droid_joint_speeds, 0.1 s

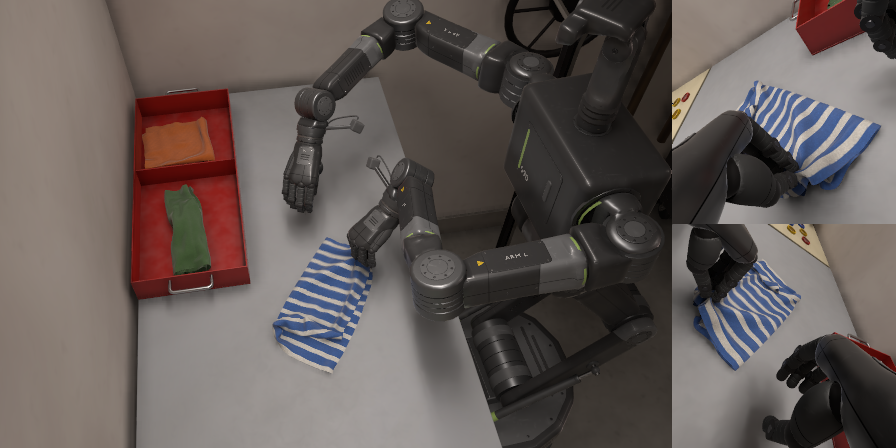R joints 91 58 -101 95 113 -44 -39, 496 -216 83, 2 5 -100, 44 90 6, 40, tips 15 19 124, 21 74 125, 4 74 125, -13 75 122, -28 77 109. L joints 84 0 -102 101 49 -105 126, 410 -60 51, 5 2 -100, -90 -43 -5, 0, tips 14 -41 124, 22 -53 126, 5 -41 122, -13 -47 122, -28 -48 109. Torso joints 311. Base. Camera 647 752 1234, -13 -60 -79, -98 21 0

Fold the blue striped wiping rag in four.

[0.00, 0.00, 0.00, 0.00, 0.00, 0.00, 0.00, 0.58, 0.000, 0.000, 0.000, 0.000, 0.000, 0.000, 0.000, 0.000, 0.000, 0.000, 0.000, 0.000, 0.000, 0.000, 0.000, -0.06, 0.01, 0.00, -0.12, 0.04, 0.05, -0.07, 1.00, 0.000, 0.000, 0.000, 0.000, 0.000, 0.000, 0.000, 0.000, 0.000, 0.000, 0.000, 0.000, 0.000, 0.000, 0.000, 0.000, 0.000, 0.000, 0.00]
